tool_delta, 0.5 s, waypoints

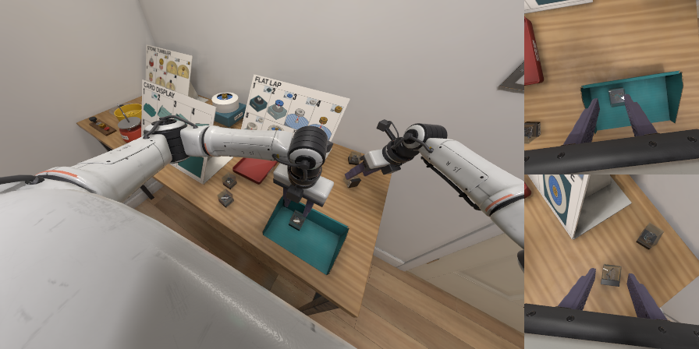R 357 493 431, -9 93 37, 97 1 23, 64. L 104 460 271, 9 99 12, 83 0 -55, 50. Base. Head 29 49. Camera 1357, 0 75 66, 100 0 0

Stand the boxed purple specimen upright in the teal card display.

R494500539499499500460 L471399489499509508505 B500500500
